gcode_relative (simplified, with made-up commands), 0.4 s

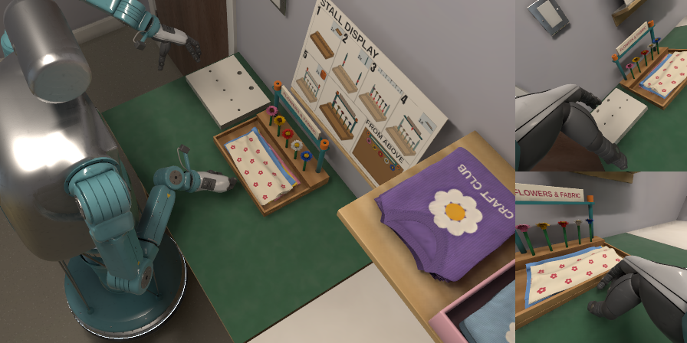R 415 -112 29, 53 37 -76, 57 -82 0, 16, tips 15 26 124, 15 69 125, 7 44 74. L 448 208 229, -3 -13 -99, -98 21 0, 96, tips 15 12 123, 22 -104 125, 4 -107 125. Base. Camera 61 -820 1399, 28 42 -86, 85 -53 2

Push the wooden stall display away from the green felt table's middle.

T1 G91 G1 X1.3 Y0.3 Z-2.7 A-0.2 B0.2 C0.0 S15.7
